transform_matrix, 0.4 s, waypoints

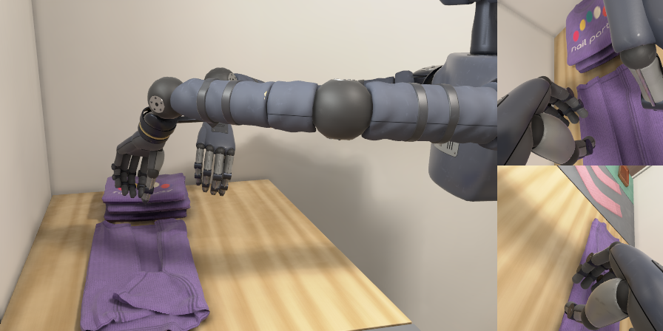R 590 6 917, 17 2 -99, -9 100 0, 26, tips 15 26 125, 21 67 125, 4 67 125, -13 68 122, -28 70 109. L 738 47 917, 18 9 -98, -45 89 0, 26, tips 15 -26 124, 21 -67 125, 4 -67 125, -13 -68 122, -28 -70 109. Base. Camera 569 1130 1226, -4 -97 -23, -100 4 -2
right matrix: -0.982 -0.090 0.168 0.590 -0.089 0.996 0.018 0.006 -0.169 0.003 -0.986 0.917; gripper: 0.026; thumb: 0.015 0.026 0.125; index: 0.021 0.067 0.125; middle: 0.004 0.067 0.125; ring: -0.013 0.068 0.122; little: -0.028 0.070 0.109
left matrix: -0.874 -0.452 0.178 0.738 -0.442 0.892 0.095 0.047 -0.202 0.004 -0.979 0.917; gripper: 0.026; thumb: 0.015 -0.026 0.124; index: 0.021 -0.067 0.125; middle: 0.004 -0.067 0.125; ring: -0.013 -0.068 0.122; little: -0.028 -0.070 0.109
base: 0.000 0.000 0.000

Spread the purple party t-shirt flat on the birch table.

right matrix: -0.981 -0.088 0.172 0.590 -0.086 0.996 0.018 0.008 -0.173 0.003 -0.985 0.917; middle: 0.004 0.068 0.125
left matrix: -0.870 -0.460 0.180 0.738 -0.449 0.888 0.097 0.049 -0.204 0.004 -0.979 0.917; gripper: 0.027; middle: 0.004 -0.068 0.125
base: 0.000 0.000 -0.100
